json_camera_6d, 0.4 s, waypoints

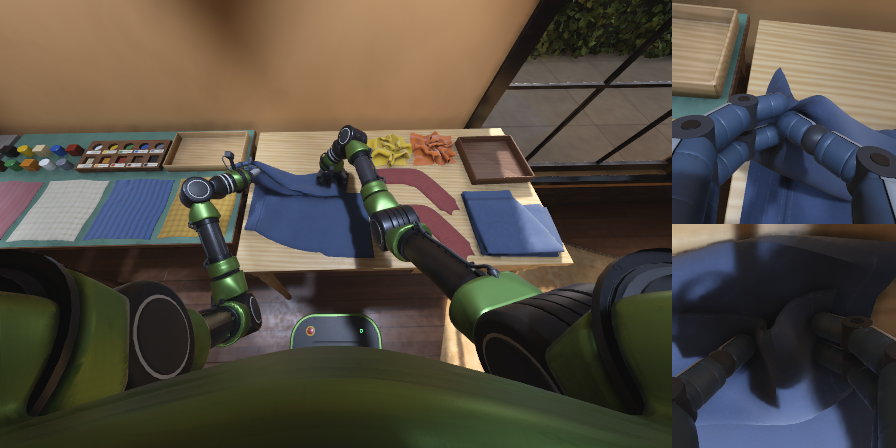R -14 -173 929, 1 45 89, 100 -1 -1, 39, tips 0 -29 146, 12 27 147, -12 29 147. L -307 -202 794, -1 -53 85, 100 -1 0, 0, tips 0 4 141, 12 -6 144, -12 -7 145. Base. Head 0 62. Camera 1565, 0 -47 -88
{"right": {"position": [-0.014, -0.173, 0.929], "rotation": [-0.009, -0.893, 0.450, 1.000, -0.014, -0.008], "gripper": 0.039, "thumb": [0.000, -0.029, 0.146], "index": [0.012, 0.027, 0.147], "middle": [-0.012, 0.029, 0.147]}, "left": {"position": [-0.307, -0.202, 0.794], "rotation": [-0.008, -0.846, -0.533, 1.000, -0.010, 0.001], "gripper": 0.000, "thumb": [0.000, 0.004, 0.141], "index": [0.012, -0.006, 0.144], "middle": [-0.012, -0.007, 0.145]}, "base": [0.000, 0.000, 0.000], "head": [-0.002, 1.082]}

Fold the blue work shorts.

{"right": {"position": [-0.014, -0.173, 0.930], "rotation": [-0.009, -0.893, 0.450, 1.000, -0.014, -0.008], "gripper": 0.011, "thumb": [0.000, -0.009, 0.139], "index": [0.012, 0.012, 0.143], "middle": [-0.012, 0.013, 0.143]}, "left": {"position": [-0.307, -0.202, 0.793], "rotation": [-0.008, -0.846, -0.533, 1.000, -0.010, 0.002], "gripper": 0.000, "thumb": [0.000, -0.016, 0.128], "index": [0.012, 0.012, 0.134], "middle": [-0.012, 0.012, 0.134]}, "base": [0.000, 0.000, 0.000], "head": [-0.001, 1.082]}
